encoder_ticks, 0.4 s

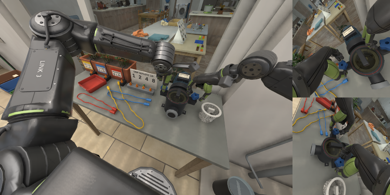R joints 96 37 -84 99 93 -62 5, 496 -48 152, 0 -1 -100, 52 86 0, 42, tips 15 18 124, 23 75 125, 6 75 125, -10 40 64, -22 39 58. L joints 121 33 -112 112 75 -73 87, 496 105 156, 0 1 -100, -99 -10 0, 42, tips 15 -18 124, 24 -75 125, 7 -75 125, -10 -40 65, -21 -39 58. Torso joints 312. Base. Head 24 46. Camera 96 32 481, 63 28 -72, 41 -91 0
3145,2466,1092,3177,3110,1341,2102,42,15,18,124,23,75,125,6,75,125,-10,40,64,-22,39,58,3427,2422,778,3321,2903,1218,3039,42,15,-18,124,24,-75,125,7,-75,125,-10,-40,65,-21,-39,58,312,0,0,2048,2322,2571

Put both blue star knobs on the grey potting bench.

3191,2424,1049,3285,2832,1200,2734,41,15,18,124,24,75,125,6,75,125,-10,41,66,-21,39,59,3367,2546,825,3288,3038,1443,2451,42,15,-18,124,24,-75,125,7,-76,125,-10,-40,66,-21,-39,59,312,0,0,2048,2322,2571
